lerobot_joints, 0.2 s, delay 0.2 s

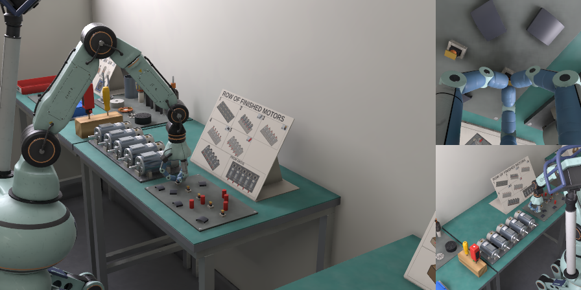R joints 15 17 115 5 37 -109, 395 -106 822, 0 0 -100, -2 100 0, 6, tips 0 -9 133, 10 6 133, -10 6 133. Torso joints 165. Base. Camera -571 -1835 1722, 51 78 -36, 84 -55 0
{"j1.pos": 14.5, "j2.pos": 16.5, "j3.pos": 115.5, "j4.pos": 5.0, "j5.pos": 37.1, "j6.pos": -109.1, "grip.pos": 4, "thumb_x.pos": 0.0, "thumb_y.pos": -9.0, "thumb_z.pos": 133.2, "index_x.pos": 10.2, "index_y.pos": 6.1, "index_z.pos": 133.4, "middle_x.pos": -10.0, "middle_y.pos": 6.0, "middle_z.pos": 133.3, "t1.pos": 164.6, "forward.pos": 0.0, "left.pos": 0.0, "turn_left.pos": 0.0}

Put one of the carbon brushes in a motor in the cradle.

{"j1.pos": 14.6, "j2.pos": 15.6, "j3.pos": 115.3, "j4.pos": 4.8, "j5.pos": 38.3, "j6.pos": -109.0, "grip.pos": 0, "thumb_x.pos": 0.0, "thumb_y.pos": -7.0, "thumb_z.pos": 130.2, "index_x.pos": 5.1, "index_y.pos": 3.1, "index_z.pos": 128.6, "middle_x.pos": -4.9, "middle_y.pos": 3.0, "middle_z.pos": 128.5, "t1.pos": 164.6, "forward.pos": 0.0, "left.pos": 0.0, "turn_left.pos": 0.0}
